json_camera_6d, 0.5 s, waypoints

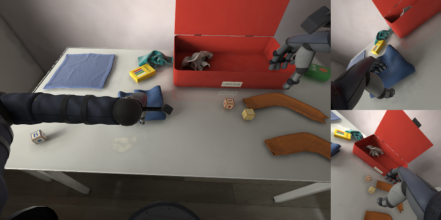R 304 -93 415, 0 62 79, 0 -79 62, 60, tips 15 9 125, 21 84 125, 4 84 125, -13 84 122, -28 87 109. L -86 11 617, -1 50 86, 4 86 -50, 66, tips 15 -6 124, 21 -87 125, 4 -87 125, -13 -88 122, -28 -90 109. Base. Head 6 52. Camera 531, 0 -61 -79
{"right": {"position": [0.304, -0.093, 0.415], "rotation": [-1.000, -0.001, -0.003, -0.001, -0.788, 0.616], "gripper": 0.060, "thumb": [0.015, 0.009, 0.125], "index": [0.021, 0.084, 0.125], "middle": [0.004, 0.084, 0.125], "ring": [-0.013, 0.084, 0.122], "little": [-0.028, 0.087, 0.109]}, "left": {"position": [-0.086, 0.011, 0.617], "rotation": [0.999, -0.026, 0.026, 0.036, 0.864, -0.502], "gripper": 0.066, "thumb": [0.015, -0.006, 0.124], "index": [0.021, -0.087, 0.125], "middle": [0.004, -0.087, 0.125], "ring": [-0.013, -0.088, 0.122], "little": [-0.028, -0.090, 0.109]}, "base": [0.000, 0.000, 0.000], "head": [0.103, 0.909]}

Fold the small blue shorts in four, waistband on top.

{"right": {"position": [0.307, -0.093, 0.413], "rotation": [-1.000, -0.005, 0.000, 0.004, -0.788, 0.616], "gripper": 0.060, "thumb": [0.015, 0.009, 0.125], "index": [0.021, 0.084, 0.125], "middle": [0.004, 0.085, 0.125], "ring": [-0.013, 0.085, 0.122], "little": [-0.028, 0.086, 0.109]}, "left": {"position": [-0.085, 0.018, 0.628], "rotation": [0.999, -0.035, 0.033, 0.047, 0.867, -0.496], "gripper": 0.066, "thumb": [0.015, -0.006, 0.124], "index": [0.021, -0.087, 0.125], "middle": [0.004, -0.087, 0.125], "ring": [-0.013, -0.088, 0.122], "little": [-0.028, -0.089, 0.109]}, "base": [0.000, 0.000, 0.000], "head": [0.103, 0.906]}
